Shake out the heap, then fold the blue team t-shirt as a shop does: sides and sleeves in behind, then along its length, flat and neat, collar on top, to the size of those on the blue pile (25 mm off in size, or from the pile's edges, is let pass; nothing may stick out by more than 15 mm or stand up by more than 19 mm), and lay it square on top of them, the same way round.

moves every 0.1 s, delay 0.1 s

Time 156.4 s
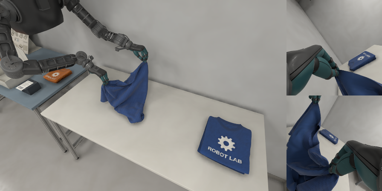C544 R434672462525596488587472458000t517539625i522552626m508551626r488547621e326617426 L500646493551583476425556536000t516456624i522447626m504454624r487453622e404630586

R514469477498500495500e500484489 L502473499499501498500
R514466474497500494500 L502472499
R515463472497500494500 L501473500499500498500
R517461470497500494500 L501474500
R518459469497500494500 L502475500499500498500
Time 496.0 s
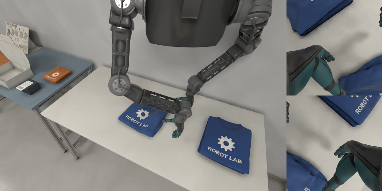C544 R538707396437571531564570469091t516493624i521598626m504601625r487601622e472615391 L563707446437571531436429531088t515504624i521403627m504399625r487399621e644598463

R490510505499500499500t499512500i500490500m500488500r500489500e493500501 L491510502500500498500i500508499m500512500r500512500
R490511506499500498500t500511500i500497500m500489500r500488500 L491511502500500498500t500496500i500499500m499503500r500506500
R489511505t500505500i500497500m500495500r500495500 L490511503t500487500i500505501m500502500r500504500
R489511506500500499500t500499500i500501500m500500499r500496500 L491511503499500499500t500497500i500505500m500505500r500503500
R490512506499500498500t500507500i500495500m500498500 L491511503499500498500i500503499m500505500
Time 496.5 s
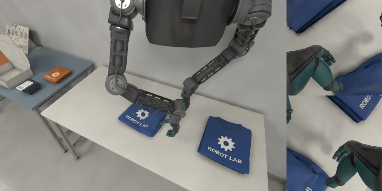C544 R533712399438573530565569468059t515510625i521585626m504583625r487584622e469615393 L558713447438573530435431532062t515488624i521411626m504412625r487414621e637602464

R489512506t500502500i500498500m500498500 L491511503499500498500i500503499m500504500r500502500
R490511507499500499500t501511499i500495499m500496500 L491511503i500502500
R491510506t500498500i500500499m500499500 L492511503499500499500
R491510505500500498500t500497500i500501500m500501500 L492510502e489506497
R492510504 L493509502500500499500e490506497
